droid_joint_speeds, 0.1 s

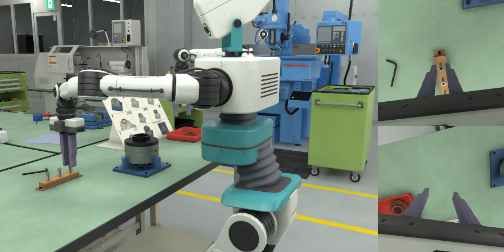R joints 117 55 -107 109 -74 90 -108, 424 -260 979, 0 0 -100, 35 94 0, 64. L joints 94 35 -104 65 -83 81 -59, 582 272 858, -1 1 -100, -100 -1 1, 24. Torso joints 324. Base. Camera -457 1191 1256, 49 -85 -20, -86 -50 0

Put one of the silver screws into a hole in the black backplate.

[0.00, 0.00, 0.00, 0.00, 0.00, 0.00, 0.00, 0.49, -0.01, 0.08, 0.02, 0.08, 0.01, -0.07, 0.00, 1.00, 0.000, 0.000, 0.000, 0.00]
